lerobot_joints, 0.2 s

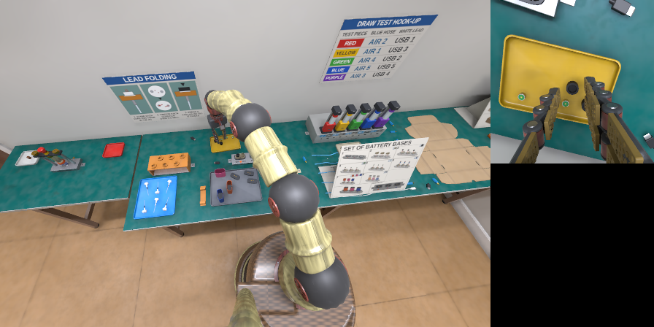R joints -26 53 18 52 0 56 -1, 726 347 75, -1 0 -100, -46 89 0, 32. Torso joints 255. Base. Camera 49 198 929, 51 0 -86, 1 -100 0
{"j1.pos": -26.3, "j2.pos": 53.2, "j3.pos": 18.0, "j4.pos": 52.5, "j5.pos": 0.3, "j6.pos": 56.4, "j7.pos": -1.0, "grip.pos": 24, "t1.pos": 254.8, "forward.pos": 0.0, "left.pos": 0.0, "turn_left.pos": 0.0}

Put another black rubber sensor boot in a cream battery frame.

{"j1.pos": -26.3, "j2.pos": 53.7, "j3.pos": 18.5, "j4.pos": 52.5, "j5.pos": 0.5, "j6.pos": 54.7, "j7.pos": -1.9, "grip.pos": 24, "t1.pos": 254.9, "forward.pos": 0.2, "left.pos": 0.2, "turn_left.pos": 0.0}
